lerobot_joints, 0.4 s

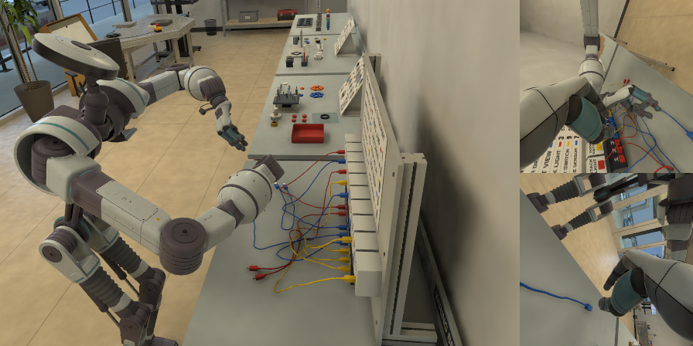R joints 92 26 -82 98 124 -70 -125, 543 155 957, 1 64 -76, -99 10 6, 8, tips 21 38 153, 23 79 155, 8 54 93. L joints 82 81 -52 142 83 -44 -40, 536 196 1138, 64 -4 -77, 0 100 -6, 9, tips 22 -37 153, 23 -78 155, 8 -55 93. Torso joints 482. Base. Camera 837 -1181 1830, -15 85 -50, 99 14 -6
{"right_j1.pos": 92.3, "right_j2.pos": 25.8, "right_j3.pos": -82.2, "right_j4.pos": 98.0, "right_j5.pos": 123.7, "right_j6.pos": -70.4, "right_j7.pos": -125.5, "right_grip.pos": 7, "right_thumb_x.pos": 21.0, "right_thumb_y.pos": 37.8, "right_thumb_z.pos": 153.5, "right_index_x.pos": 23.2, "right_index_y.pos": 78.7, "right_index_z.pos": 155.1, "right_middle_x.pos": 8.4, "right_middle_y.pos": 53.9, "right_middle_z.pos": 93.1, "left_j1.pos": 81.6, "left_j2.pos": 81.2, "left_j3.pos": -52.1, "left_j4.pos": 141.9, "left_j5.pos": 83.2, "left_j6.pos": -44.0, "left_j7.pos": -39.5, "left_grip.pos": 7, "left_thumb_x.pos": 21.7, "left_thumb_y.pos": -37.4, "left_thumb_z.pos": 153.0, "left_index_x.pos": 23.4, "left_index_y.pos": -78.3, "left_index_z.pos": 154.6, "left_middle_x.pos": 8.2, "left_middle_y.pos": -54.9, "left_middle_z.pos": 93.5, "t1.pos": 481.6, "forward.pos": 0.0, "left.pos": 0.0, "turn_left.pos": 0.0}

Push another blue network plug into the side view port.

{"right_j1.pos": 92.0, "right_j2.pos": 14.6, "right_j3.pos": -83.9, "right_j4.pos": 86.9, "right_j5.pos": 123.8, "right_j6.pos": -75.6, "right_j7.pos": -131.9, "right_grip.pos": 7, "right_thumb_x.pos": 21.1, "right_thumb_y.pos": 37.6, "right_thumb_z.pos": 153.5, "right_index_x.pos": 23.4, "right_index_y.pos": 78.6, "right_index_z.pos": 155.0, "right_middle_x.pos": 8.3, "right_middle_y.pos": 54.2, "right_middle_z.pos": 92.7, "left_j1.pos": 81.5, "left_j2.pos": 81.2, "left_j3.pos": -52.2, "left_j4.pos": 141.9, "left_j5.pos": 83.1, "left_j6.pos": -43.8, "left_j7.pos": -39.5, "left_grip.pos": 8, "left_thumb_x.pos": 21.5, "left_thumb_y.pos": -36.9, "left_thumb_z.pos": 153.8, "left_index_x.pos": 23.0, "left_index_y.pos": -79.0, "left_index_z.pos": 154.6, "left_middle_x.pos": 8.1, "left_middle_y.pos": -54.5, "left_middle_z.pos": 93.6, "t1.pos": 482.2, "forward.pos": 0.0, "left.pos": 0.1, "turn_left.pos": 0.0}
